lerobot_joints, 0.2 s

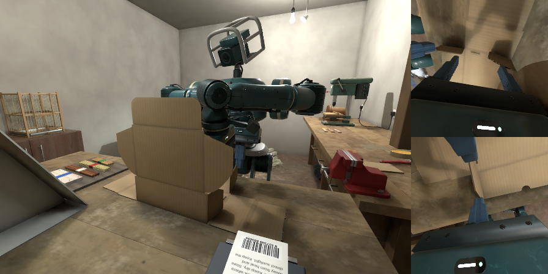R joints 92 -9 -90 79 -98 90 -90, 413 139 76, 17 -1 -98, -2 -100 1, 0. L joints 92 19 -88 61 -83 102 -50, 543 128 92, -19 2 -98, 98 -6 -19, 90. Torso joints 323. Base. Camera 971 302 298, -87 -44 -23, -45 89 -1
{"right_j1.pos": 92.0, "right_j2.pos": -9.4, "right_j3.pos": -90.0, "right_j4.pos": 79.3, "right_j5.pos": -97.9, "right_j6.pos": 90.3, "right_j7.pos": -90.2, "right_grip.pos": 0, "left_j1.pos": 91.7, "left_j2.pos": 19.0, "left_j3.pos": -87.7, "left_j4.pos": 61.2, "left_j5.pos": -83.2, "left_j6.pos": 102.1, "left_j7.pos": -50.3, "left_grip.pos": 81, "t1.pos": 323.4, "forward.pos": 0.0, "left.pos": 0.0, "turn_left.pos": 0.0}

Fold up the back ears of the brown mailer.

{"right_j1.pos": 90.8, "right_j2.pos": -8.2, "right_j3.pos": -90.2, "right_j4.pos": 83.0, "right_j5.pos": -97.2, "right_j6.pos": 90.5, "right_j7.pos": -87.8, "right_grip.pos": 0, "left_j1.pos": 90.8, "left_j2.pos": 18.3, "left_j3.pos": -88.0, "left_j4.pos": 59.3, "left_j5.pos": -82.7, "left_j6.pos": 102.6, "left_j7.pos": -51.4, "left_grip.pos": 82, "t1.pos": 322.8, "forward.pos": 0.1, "left.pos": 0.0, "turn_left.pos": 0.0}
